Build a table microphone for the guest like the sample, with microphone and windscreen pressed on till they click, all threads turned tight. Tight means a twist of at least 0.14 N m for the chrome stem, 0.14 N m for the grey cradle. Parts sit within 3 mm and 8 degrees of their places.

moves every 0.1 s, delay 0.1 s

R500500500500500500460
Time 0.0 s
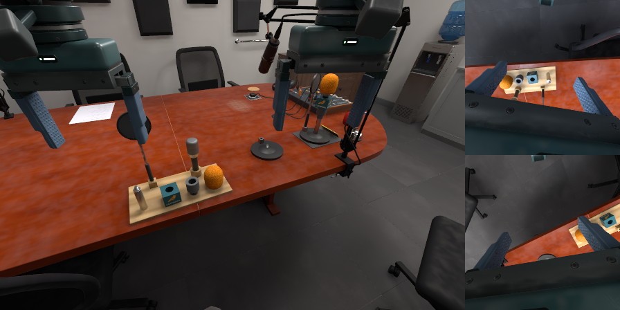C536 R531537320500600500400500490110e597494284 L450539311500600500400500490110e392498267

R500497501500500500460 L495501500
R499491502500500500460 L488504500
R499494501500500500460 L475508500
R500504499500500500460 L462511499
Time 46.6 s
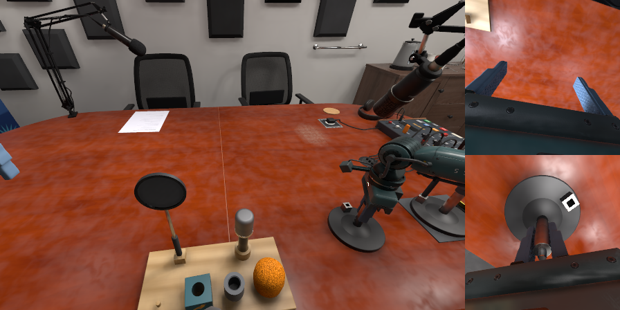C536 R590618339500600500545500589021e625543275 L391556310500600500400500491110e368524243

R499500501499555500500
R499500501499555500500
R500500501499554500500e500498502
R500500501499554500500
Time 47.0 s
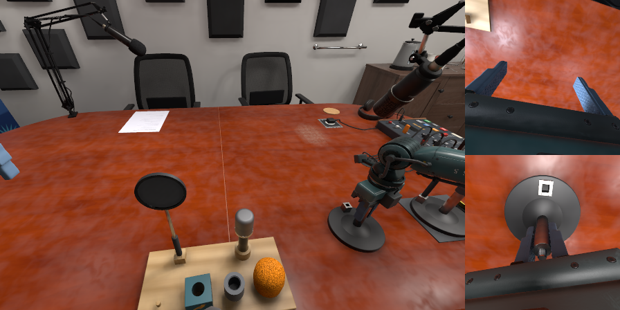C536 R590618339500600500595500530021e625543275 L391556310500600500400500490110e368524243

R500500501499555500500
R500500501499555500500
R500500501499555500500
R500500501499554500500e500499502
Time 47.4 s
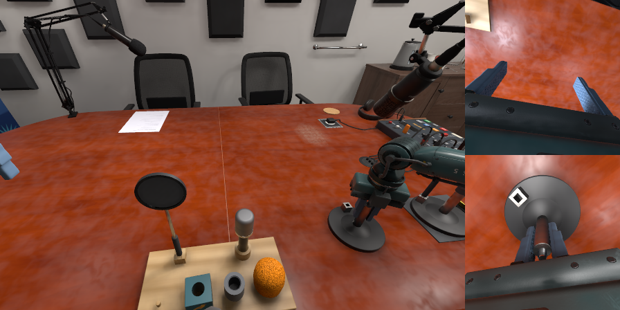C536 R590618338500600500589500454021e625543275 L391556310500600500400500490110e369524243

R500500501499548500500
R500500501500539500500
R501500501500531500500
R501500501500524500500
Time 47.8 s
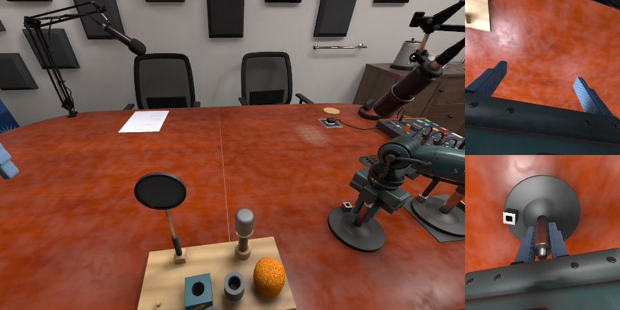C536 R589618339500600500543500410021e625543275 L391555310500600500400500490110e369524243

R501500501500518500500
R501500501500514500500
R501500501500512500500
R501500501500512500500
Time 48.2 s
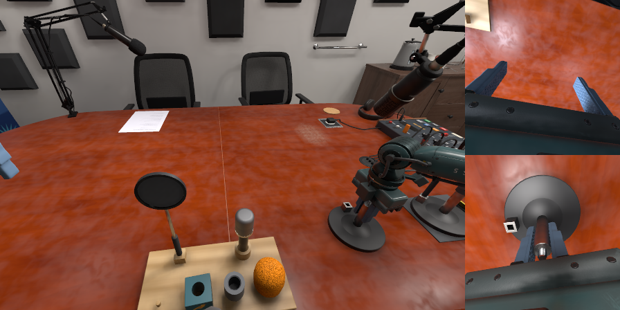C536 R590618339500600500519500402021e625543275 L391555310500600500400500491110e369524243

R501500501500512500500
R501500501500512500500
R501500501500512500500e500497502
R501500501500512500500
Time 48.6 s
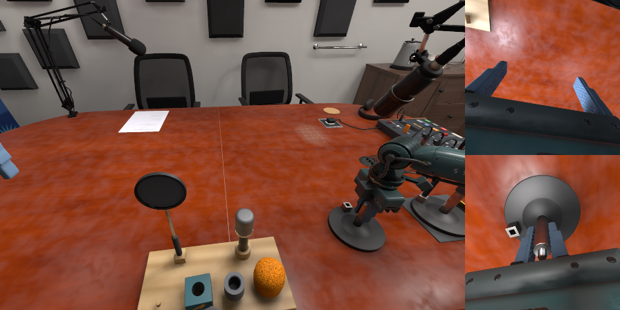C536 R589618339500600500501500400021e625543275 L391555310500600500400500491110e369524243

R501500501500512500500
R501501501500511500500
R501501500500509500500
R501501500500506500500
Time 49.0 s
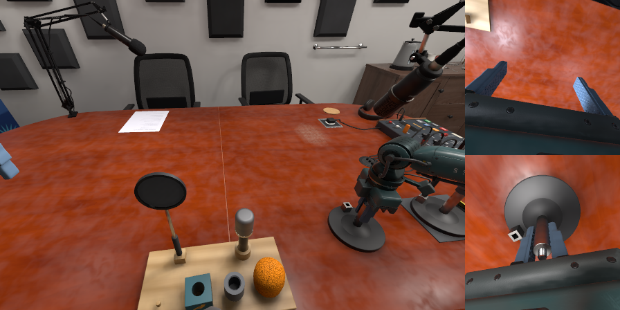C536 R590618339500600500485500401021e625543275 L391556310500600500400500491110e369524243

R501501500499504500500
R500500500500498500500
R500500500500497500500
hold
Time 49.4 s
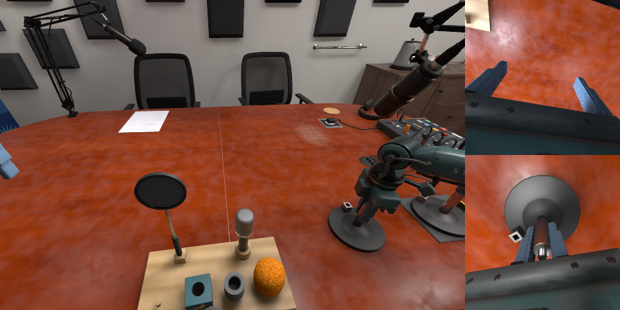C536 R589618339500600500483500401021e625543275 L391556310500600500400500491110e369524243

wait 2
R500500500500503500500
R500500500500506500500
R500500500500508500500
R500500500500508500500
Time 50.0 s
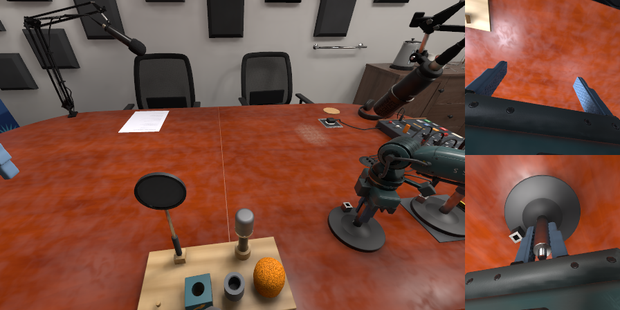C536 R589618339500600500480500402021e625543275 L391556310500600500400500490110e369524243

hold
hold
R500493500
R500485499
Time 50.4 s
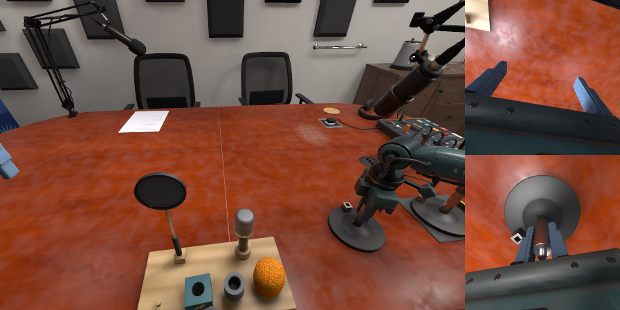C536 R589618339500600500474500404021e625543275 L391556310500600500400500490110e369524243

R498480497500495500500
R493477495501486500500
R485479488501473500500
R477476482501462499500
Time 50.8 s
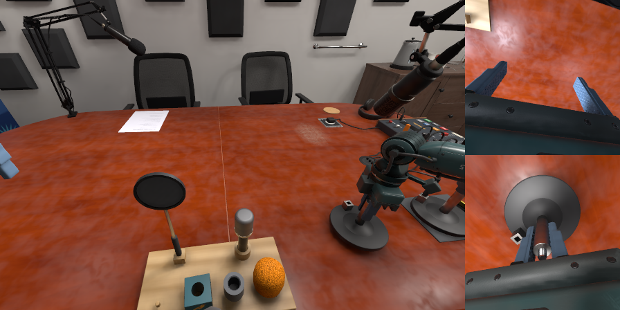C536 R589613337500600499482499402021e625542273 L391555310500600500400500491110e368524242

R467477484501455499500
R459481491501451500500e491492515
R452486502500449501500
R449488511500449501500
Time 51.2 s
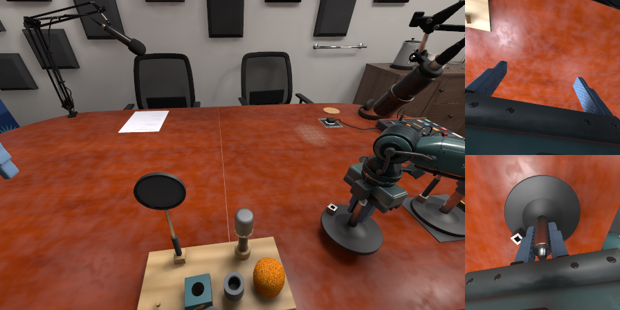C536 R576607331501600500543500410021e625540275 L391555310500600500400500490110e368524243

R447491519500450500500
R444493523500449500500
R442495526500449500500e457497544
R441497528500449501500e451499542
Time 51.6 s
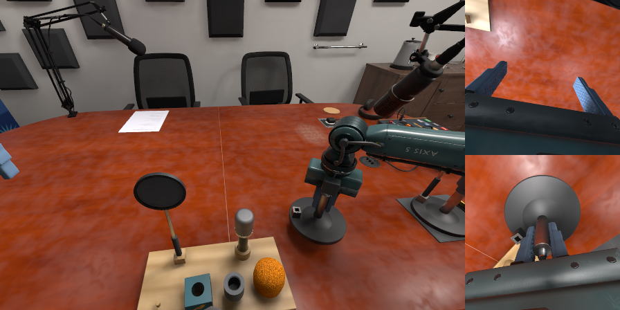C536 R554606337501600499593499463021e612539292 L391556310500600500400500490110e368524242

R441500529500450500500e448499537
R441502528500450500500e444503533
R442503526501449500500e444504527
R444504523501450501500e444504521
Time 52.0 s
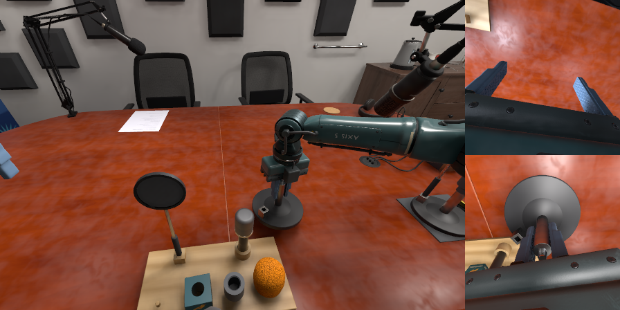C536 R529608349501600499593500537021e590540308 L391555310500600500400500490110e368524242

R451505518501456501500
R461504513501464500500
R477504509501476500500
R490506504500487500500
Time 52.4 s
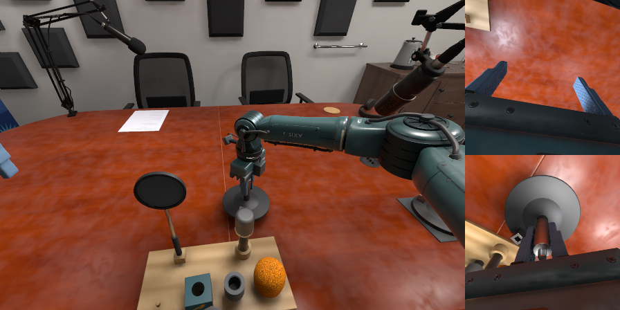C536 R507612356500600500551500586021e569543314 L391555310500600500400500490110e369524242

R499506502500495500500
R501504501
R501502500
R501501500
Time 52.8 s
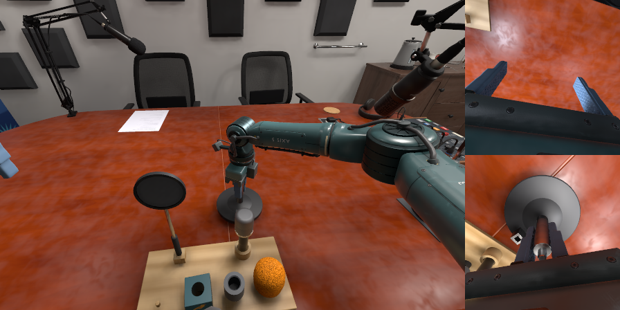C536 R504617357500600500540500592021e565546315 L391555310500600500400500491110e369524242

hold
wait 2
R500495500500500500500
hold
hold
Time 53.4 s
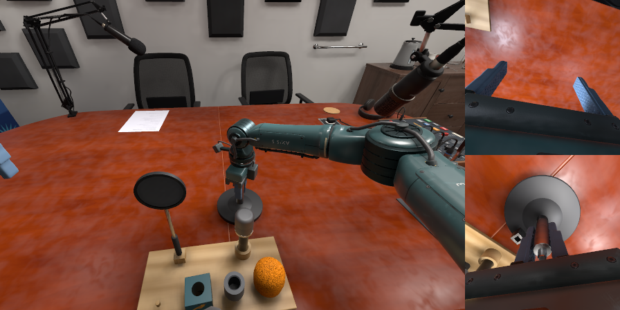C536 R504618358500600499540501592021e565546315 L391555310500600500400500491110e369524243

hold
R500494499
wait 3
R500499500500500500517
hold
hold
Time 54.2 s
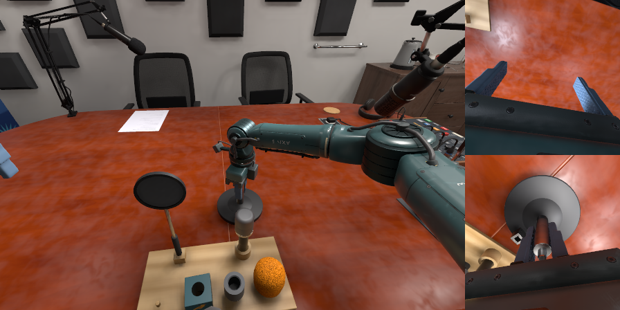C536 R504617358499600500540500592025e565546315 L391555310500600500400500490110e369524243

hold
R501501499
R500495499
R500488499
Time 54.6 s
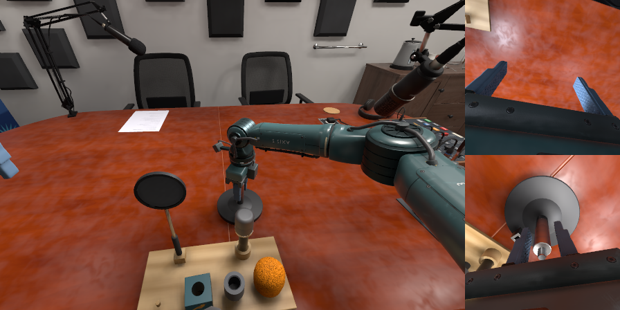C536 R504617358500600500540500592038e565546315 L391555310500600500400500491110e369524243

R500477500
R501467499500499500521
R499455494500496500500
R499448488500491500500
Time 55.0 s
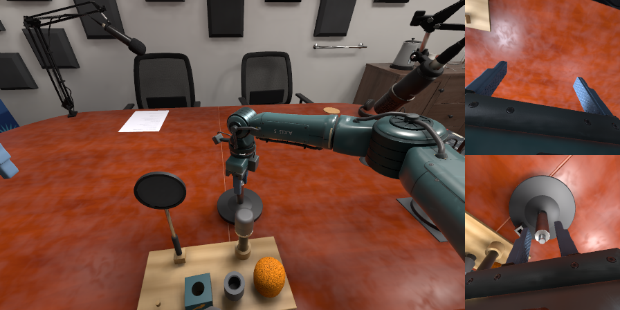C536 R505608358500600500540500592043e566542315 L391555310500600500400500490110e369524243

R498449477500485500500
R497457465500479500500
R494468452500472501500
R493479443499467501500
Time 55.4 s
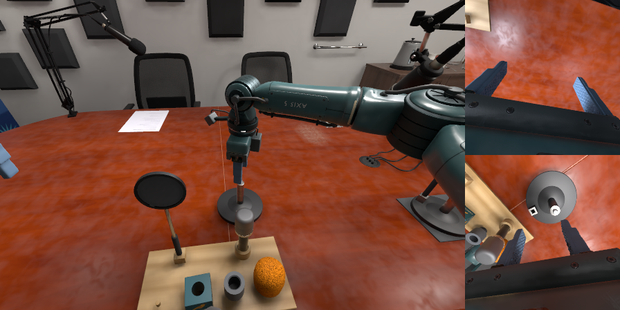C536 R504588349499600500520500598059e571531314 L391555310500600500400500490110e369524243

R493490437499465500500
R493500436499465500500
R494513436499464500500e504501499
R497524440499466499500e499508502
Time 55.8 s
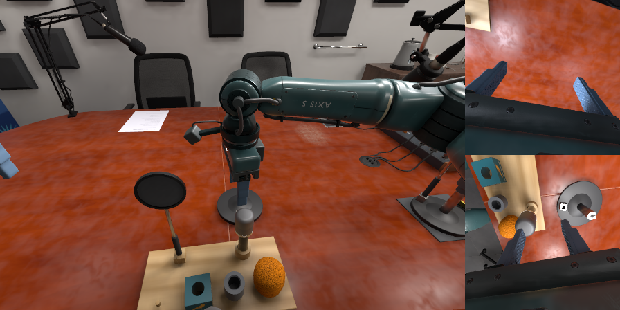C536 R501582323498600500471499596059e577528312 L391555310500600500400500490110e369524243

R499536447500469498500e494515504
R499545455500474499500e491521505
R500550466499480499500
R500546477499486500500
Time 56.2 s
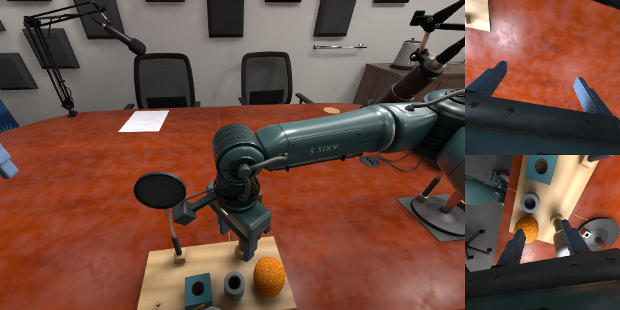C536 R501595301500600500432500573059e575534313 L391555310500600500400500490110e369524243

R501536488500491500500
R500522496
R500510499500499500500
R500503500
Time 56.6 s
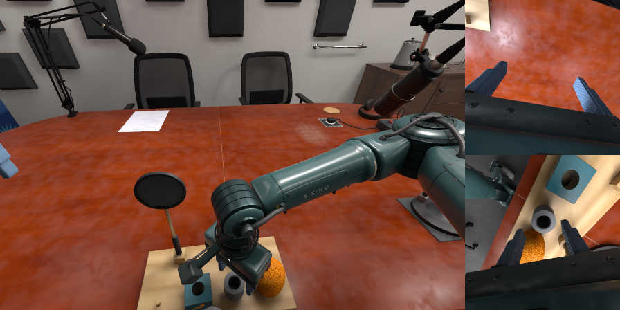C536 R501611294500600500422500563059e572542314 L391555310500600500400500490110e369524243

hold
hold
R499508501
R498516501500501501500
R498524500
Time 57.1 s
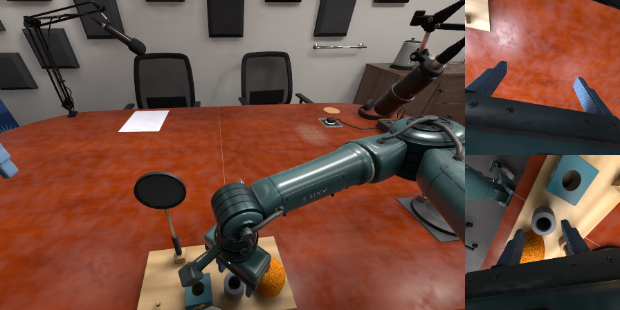C536 R500613294500600500422500563059e572543314 L391555310500600500400500491110e369524243

R499527500
R500522500
R500513500
hold
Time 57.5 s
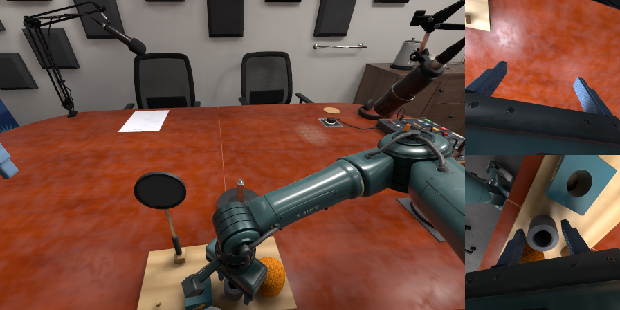C536 R500623294499600500423499563059e571549314 L391555310500600500400500490110e369524243

hold
R500500500500500500460
R500500500500500500460
R500500500500500500460
